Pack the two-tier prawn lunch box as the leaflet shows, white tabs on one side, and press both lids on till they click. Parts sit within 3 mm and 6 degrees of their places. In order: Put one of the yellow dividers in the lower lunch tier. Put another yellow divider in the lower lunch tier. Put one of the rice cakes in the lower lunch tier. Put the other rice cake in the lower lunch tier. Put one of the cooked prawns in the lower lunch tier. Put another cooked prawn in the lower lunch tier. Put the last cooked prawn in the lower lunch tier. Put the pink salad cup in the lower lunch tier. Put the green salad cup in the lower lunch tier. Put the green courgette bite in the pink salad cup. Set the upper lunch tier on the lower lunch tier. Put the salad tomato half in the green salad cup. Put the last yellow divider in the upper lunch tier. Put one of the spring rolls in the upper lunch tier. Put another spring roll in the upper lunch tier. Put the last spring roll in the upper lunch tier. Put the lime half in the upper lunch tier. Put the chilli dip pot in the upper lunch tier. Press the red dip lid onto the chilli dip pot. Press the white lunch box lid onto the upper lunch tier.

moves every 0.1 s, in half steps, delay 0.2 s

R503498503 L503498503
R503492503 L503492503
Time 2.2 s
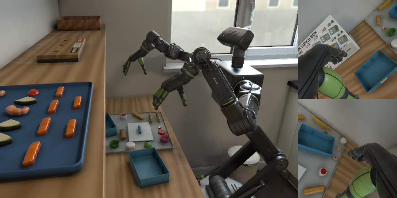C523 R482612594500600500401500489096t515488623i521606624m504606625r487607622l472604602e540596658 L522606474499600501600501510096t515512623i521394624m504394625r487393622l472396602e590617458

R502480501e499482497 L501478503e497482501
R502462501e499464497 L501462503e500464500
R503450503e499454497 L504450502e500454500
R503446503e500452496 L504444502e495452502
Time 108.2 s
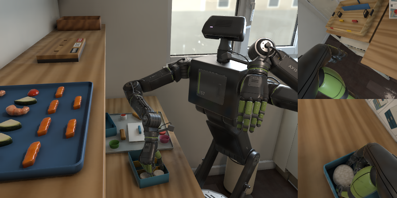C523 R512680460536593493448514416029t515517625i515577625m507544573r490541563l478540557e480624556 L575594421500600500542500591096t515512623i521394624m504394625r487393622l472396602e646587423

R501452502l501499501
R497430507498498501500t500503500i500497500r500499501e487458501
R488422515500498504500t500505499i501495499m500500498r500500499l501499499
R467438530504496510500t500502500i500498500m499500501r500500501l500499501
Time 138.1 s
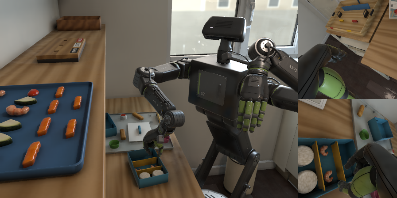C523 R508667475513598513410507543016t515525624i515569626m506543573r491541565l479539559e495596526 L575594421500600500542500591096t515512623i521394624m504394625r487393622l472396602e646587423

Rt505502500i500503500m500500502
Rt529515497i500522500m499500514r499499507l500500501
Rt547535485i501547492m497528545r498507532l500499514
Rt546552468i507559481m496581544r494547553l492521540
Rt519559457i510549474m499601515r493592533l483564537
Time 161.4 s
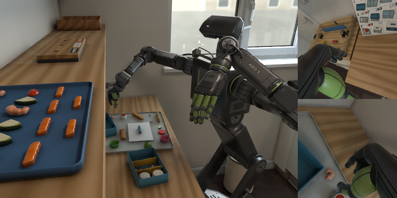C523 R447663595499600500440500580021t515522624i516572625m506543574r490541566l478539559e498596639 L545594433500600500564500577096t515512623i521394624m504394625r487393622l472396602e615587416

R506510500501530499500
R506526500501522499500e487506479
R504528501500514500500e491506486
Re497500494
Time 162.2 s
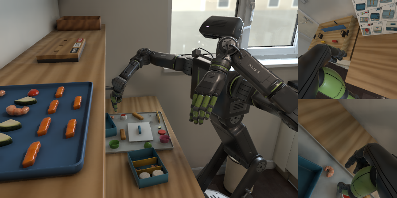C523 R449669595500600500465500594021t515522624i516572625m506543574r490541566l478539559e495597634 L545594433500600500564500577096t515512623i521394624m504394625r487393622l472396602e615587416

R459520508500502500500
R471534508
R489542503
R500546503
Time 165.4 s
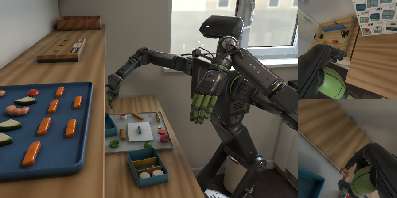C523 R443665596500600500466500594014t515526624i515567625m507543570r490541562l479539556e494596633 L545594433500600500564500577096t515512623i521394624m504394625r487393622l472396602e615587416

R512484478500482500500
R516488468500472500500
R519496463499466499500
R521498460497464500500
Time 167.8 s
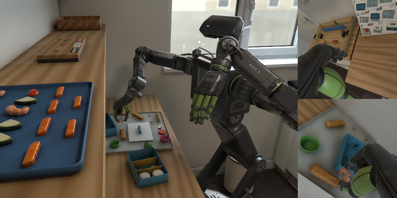C523 R466664545502600501405502469014t514526625i515567625m507543570r490541562l479539556e491593627 L545594433500600500564500577096t515512623i521394624m504394625r487393622l472396602e615587416

R520498461499464499500e494492480
R520500458500464500500
R520498458500464500500
R521498460500464500500
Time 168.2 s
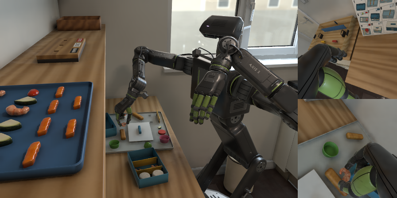C523 R470664536502600502418503443014t514526625i515567625m507543570r490541562l479539556e490592624 L545594433500600500564500577096t515512623i521394624m504394625r487393622l472396602e615587416

R521498460500462500500
R520498461500462500500
R520498461499464499500
R518498460499464499500e492490465
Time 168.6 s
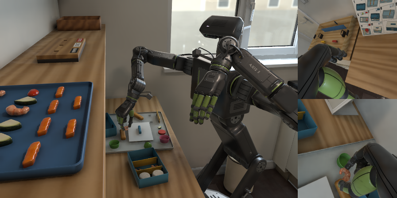C523 R474664528502600503435504424014t514526625i515567625m507543570r490541562l479539556e488592620 L545594433500600500564500577096t515512623i521394624m504394625r487393622l472396602e615587416

R521498460500464500500
R521498460500464500500
R521498460500462500500
R521498460500462500500
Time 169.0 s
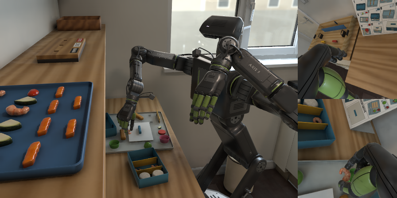C523 R479664518502600504461504408014t514526625i515567625m507543570r490541562l479539556e486589611 L545594432500600500564500577096t515512623i521394624m504394625r487393622l472396602e615587416

R520498461500464500500
R520500461500464500500
R520500461500462500500
R521498460500462500500t501503499
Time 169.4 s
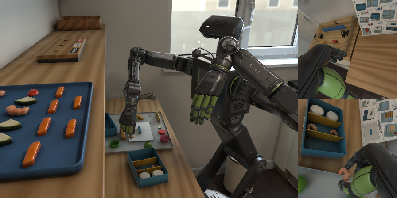C523 R483665508500600505488505401014t514526625i515567625m507543570r490541562l479539556e485590602 L545594432500600500564500577096t515512623i521394624m504394625r487393622l472396602e615587416

R521498460500464500500
R521500462500464500500e497520453
R521500462500462500500
R520498461499462501500
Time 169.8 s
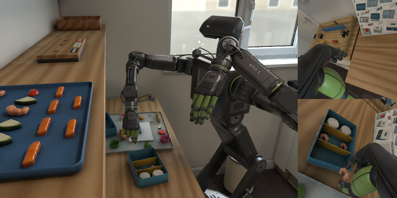C523 R487665499500600505517505402014t515526624i515567625m507543570r490541562l479539556e484594593 L545594432500600500564500577096t515512623i521394624m504394625r487393622l472396602e615587416

R520500461500462503500
R521498460501464501500
R523498461500464500500
R521498462500462500500
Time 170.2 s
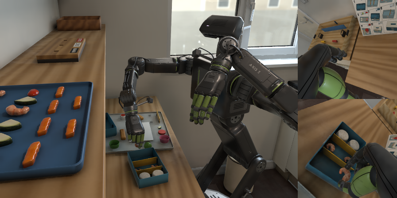C523 R492665490497600506544506410014t515526624i515567625m507543570r490541562l479539556e484600581 L545594432500600500564500577096t515512623i521394624m504394625r487393622l472396602e615587416

R520498461500462500500
R521498460500464500500e520514431
R521498462500464503500e524510430
R521498462500462503500e530510427
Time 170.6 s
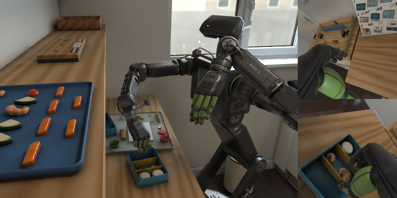C523 R496665480496600505567506426014t515526624i515567625m507543570r490541562l479539556e488604568 L545594432500600500564500577096t515512623i521394624m504394625r487393622l472396602e615587416

R519500463499464501500e534506428
R516524474501474501500e533522441
R509534484501484501500e528526458
R504530496500492500500
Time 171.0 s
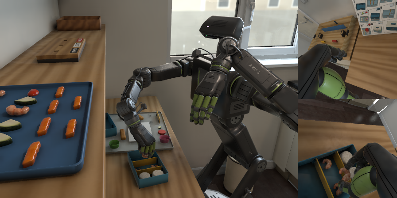C523 R499666473494600503583507444014t515526624i515567625m507543570r490541562l479539556e493606557 L545594432500600500564500577096t515512623i521394624m504394625r487393622l472396602e615587416

hold
hold
hold
hold
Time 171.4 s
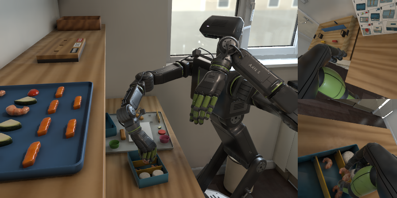C523 R500671471494600504585507448014t515526624i515567625m507543570r490541562l479539556e496610551 L545594432500600500564500577096t515512623i521394624m504394625r487393622l472396602e615587416

hold
hold
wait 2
R500506514503504506500
R502516521505506510500e491510516
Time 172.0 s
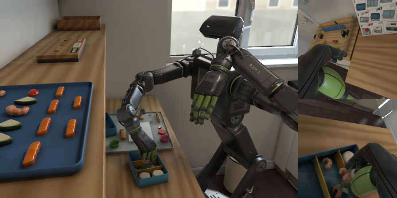C523 R500671471494600504585507448014t515526624i515567625m507543570r490541562l479539556e496610551 L545594432500600500564500577096t515512623i521394624m504394625r487393622l472396602e615587416

R501530517504504507500e499522507
R502538507
R501534501
R501528501
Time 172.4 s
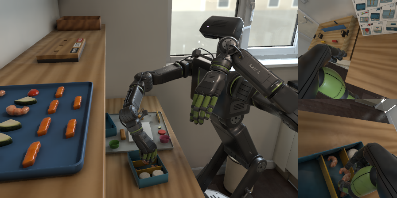C523 R500676474490599507583512446014t515526624i515567625m507543570r490541562l479539556e495613553 L545594433500600500564500577096t515512623i521394624m504394625r487393622l472396602e615587416

R502520504
R500514503
hold
hold
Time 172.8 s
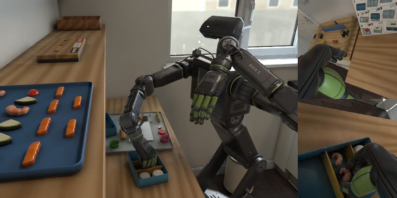C523 R500682474490599507583512446014t514527624i515567625m507543570r490541562l479539556e496616553 L545594432500600500564500577096t515512623i521394624m504394625r487393622l472396602e615587416

R500500506
hold
hold
hold
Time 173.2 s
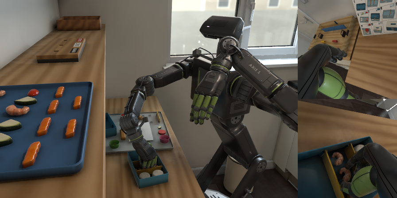C523 R500683474489599507583513446014t514527624i515567625m507543570r490541562l479539556e496616552 L545594432500600500564500577096t515512623i521394624m504394625r487393622l472396602e615587416

R500496506t503502500
hold
hold
hold
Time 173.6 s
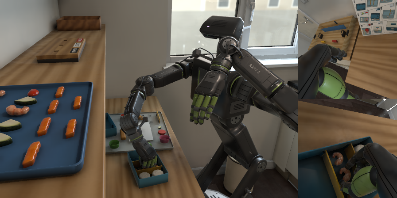C523 R500682474489599507583513446014t514527624i515567625m507543570r490541562l479539556e496616553 L545594432500600500564500577096t515512623i521394624m504394625r487393622l472396602e615587416

Rt501501500i500499500
Rt499500500i500499500
Rt500499500i500501500
R500498503
hold
